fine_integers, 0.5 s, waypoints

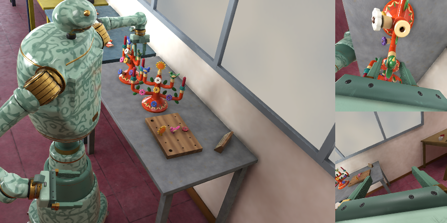R 289 -475 1143, 84 50 -21, 48 -87 -12, 110. L 133 692 1037, 14 -17 -97, 76 65 -1, 47. Base. Camera 643 -1185 2112, -11 79 -61, 96 25 15
28863,-47479,114291,-21237,-4452,-16632,11000,13266,69229,103700,12195,26705,-1463,4677,0,0,0

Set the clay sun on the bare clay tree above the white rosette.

28869,-47488,114293,-21236,-4451,-16633,11000,13404,68893,105972,12586,26599,-1321,4678,0,-5,0
